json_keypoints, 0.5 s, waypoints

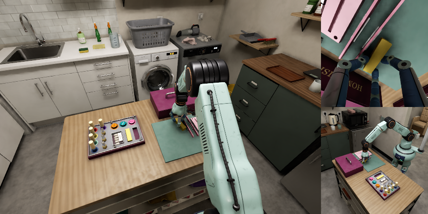R 509 -295 36, 1 0 -100, 12 99 0, 32, tips 0 -23 148, 20 14 147, -20 14 147. Base. Head -34 41. Camera 38 162 724, 62 -42 -66, -57 -82 0
{"arm": {"points": [507.8, -295.4, 155.9, 505.4, -321.0, 35.9, 511.6, -269.7, 35.9], "thumb": [0.0, -23.1, 147.8], "index": [20.0, 13.6, 146.8], "middle": [-19.9, 13.9, 146.7]}, "base": [0.0, 0.0, 0.000], "head": [-0.601, 0.721]}

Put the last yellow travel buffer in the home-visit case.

{"arm": {"points": [509.6, -289.3, 179.3, 508.2, -307.2, 59.3, 512.5, -271.2, 59.3], "thumb": [0.0, -12.0, 143.8], "index": [16.9, 5.6, 144.8], "middle": [-16.9, 5.9, 144.7]}, "base": [0.0, 0.1, 0.000]}
